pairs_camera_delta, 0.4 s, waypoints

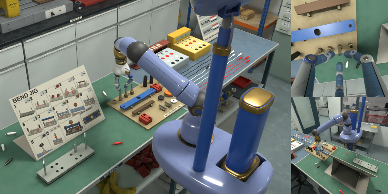R -132 -58 1998, -4 81 59, -99 4 -12, 30, tips 0 -23 146, 20 11 146, -20 12 147. Base. Camera 1218, 5 -81 -58

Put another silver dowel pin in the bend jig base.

position x=-5 y=+26 z=+21 rotation rx=+0.1 ry=-0.3 rz=+0.4 grip=-14 thumb thumb_x=+0 thumb_y=+9 thumb_z=+1 index index_x=-7 index_y=-3 index_z=+1 middle middle_x=+8 middle_y=-5 middle_z=+0 | base forward=+0 left=+0 turn_left=+0.0
